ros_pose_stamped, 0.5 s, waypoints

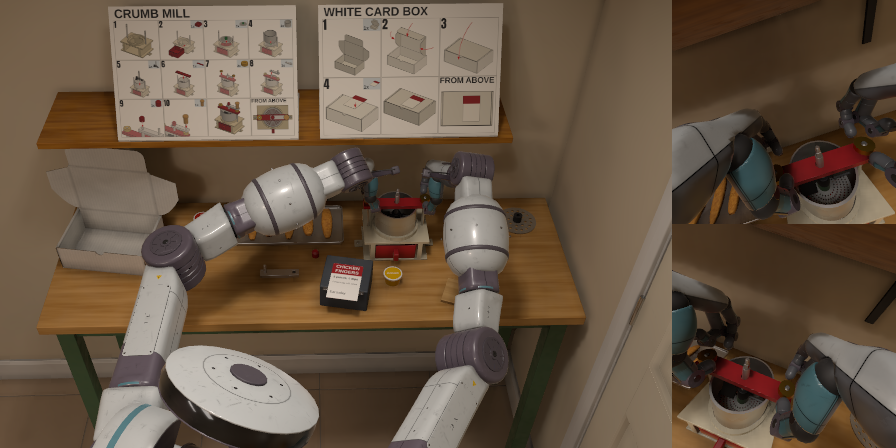R 1058 -88 992, -6 26 -97, 94 34 3, 20, tips 24 30 133, 25 86 135, 9 55 93. L 1021 42 993, 15 -22 -96, -90 -43 -4, 21, tips 27 -29 134, 25 -86 135, 9 -55 93. Base. Camera -400 -335 2303, 69 23 -69, 32 -95 1
right_pose: {position: {x: 1.0581, y: -0.0878, z: 0.9917}, orientation: {x: -0.567, y: -0.813, z: -0.088, w: 0.098}}
right_gripper: {position: 0.0199}
right_thumb: {thumb_x: 0.0242, thumb_y: 0.0300, thumb_z: 0.1332}
right_index: {index_x: 0.0252, index_y: 0.0860, index_z: 0.1348}
right_middle: {middle_x: 0.0087, middle_y: 0.0545, middle_z: 0.0934}
left_pose: {position: {x: 1.0213, y: 0.0415, z: 0.9931}, orientation: {x: 0.836, y: -0.532, z: 0.121, w: 0.054}}
left_gripper: {position: 0.0209}
left_thumb: {thumb_x: 0.0265, thumb_y: -0.0289, thumb_z: 0.1339}
left_index: {index_x: 0.0252, index_y: -0.0859, index_z: 0.1353}
left_middle: {middle_x: 0.0086, middle_y: -0.0545, middle_z: 0.0926}
base: {forward: 0.0000, left: 0.0000, turn_left: 0.000}

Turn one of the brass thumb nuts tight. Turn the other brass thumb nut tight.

right_pose: {position: {x: 1.0568, y: -0.0878, z: 0.9928}, orientation: {x: -0.568, y: -0.813, z: -0.089, w: 0.096}}
right_gripper: {position: 0.0205}
right_thumb: {thumb_x: 0.0243, thumb_y: 0.0298, thumb_z: 0.1335}
right_index: {index_x: 0.0253, index_y: 0.0866, index_z: 0.1348}
right_middle: {middle_x: 0.0078, middle_y: 0.0545, middle_z: 0.0926}
left_pose: {position: {x: 0.9891, y: 0.0616, z: 0.9940}, orientation: {x: 0.836, y: -0.532, z: 0.125, w: 0.052}}
left_gripper: {position: 0.0207}
left_thumb: {thumb_x: 0.0229, thumb_y: -0.0303, thumb_z: 0.1328}
left_index: {index_x: 0.0246, index_y: -0.0861, index_z: 0.1353}
left_middle: {middle_x: 0.0086, middle_y: -0.0544, middle_z: 0.0922}
base: {forward: 0.0002, left: 0.0001, turn_left: 0.000}
